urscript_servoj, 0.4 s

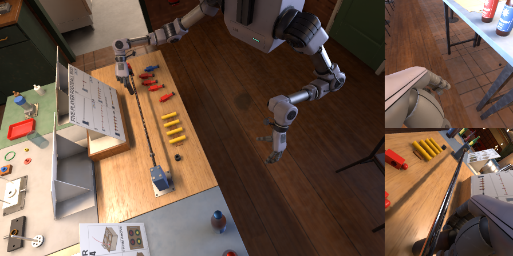R joints 31 41 62 70 -82 -84, 547 -533 942, 18 -10 -98, 47 89 0, 28, tips 14 24 125, 22 69 126, 5 67 126, -11 40 66, -27 38 59. L joints -36 23 135 0 -74 98, 301 345 915, 29 -42 -86, -35 -88 31, 96, tips 15 12 123, 26 -105 124, 5 -106 125, -16 -106 122, -40 -102 103. Torso joints 536. Base. Camera 804 580 1873, -29 -49 -82, -76 64 -11
servoj([0.5353, 0.7171, 1.0832, 1.2133, -1.4247, -1.4740]) # right
rq_move(180) # right
set_thumb([0.014, 0.024, 0.125]) # right
set_index([0.022, 0.069, 0.126]) # right
set_middle([0.005, 0.067, 0.126]) # right
set_ring([-0.011, 0.040, 0.066]) # right
set_little([-0.027, 0.038, 0.059]) # right
servoj([-0.6233, 0.4000, 2.3503, -0.0037, -1.2934, 1.7062]) # left
rq_move(0) # left
set_thumb([0.015, 0.012, 0.123]) # left
set_index([0.026, -0.105, 0.124]) # left
set_middle([0.005, -0.106, 0.125]) # left
set_ring([-0.016, -0.106, 0.122]) # left
set_little([-0.040, -0.102, 0.103]) # left
set_torso([0.536])
set_base([0.000, 0.000, 0.0000])

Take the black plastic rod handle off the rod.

servoj([0.5456, 0.7234, 1.0905, 1.2113, -1.4338, -1.4556]) # right
rq_move(224) # right
set_thumb([0.017, 0.043, 0.120]) # right
set_index([0.022, 0.059, 0.124]) # right
set_middle([0.005, 0.060, 0.123]) # right
set_ring([-0.011, 0.040, 0.062]) # right
set_little([-0.027, 0.038, 0.056]) # right
servoj([-0.6225, 0.3976, 2.3500, -0.0044, -1.2932, 1.7045]) # left
set_base([0.000, 0.000, -0.0003])
